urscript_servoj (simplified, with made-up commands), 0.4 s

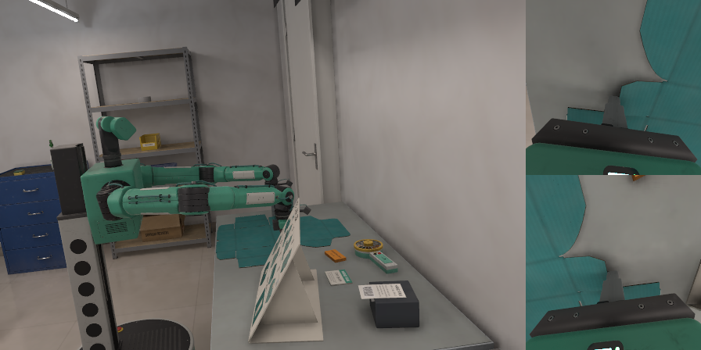R joints 99 45 -110 76 99 -78 36, 697 -366 25, 0 0 -100, -13 -99 0, 0. L joints 82 12 -78 56 78 -94 36, 749 71 26, -1 0 -100, -12 -99 0, 0. Torso joints 487. Base. Camera 347 -1884 647, 18 96 -21, 98 -20 -9
right: servoj([1.7252, 0.7915, -1.9115, 1.3241, 1.7299, -1.3698, 0.6270])
right: rq_move(255)
left: servoj([1.4341, 0.2047, -1.3699, 0.9801, 1.3671, -1.6345, 0.6367])
left: rq_move(255)
set_torso([0.487])
set_base([0.000, 0.000, 0.0000])

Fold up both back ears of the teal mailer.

right: servoj([1.7800, 0.7398, -1.8761, 1.3296, 1.7600, -1.4419, 0.6809])
left: servoj([1.4910, 0.1333, -1.3375, 0.9458, 1.3832, -1.6960, 0.6696])
set_base([0.000, 0.000, 0.0001])
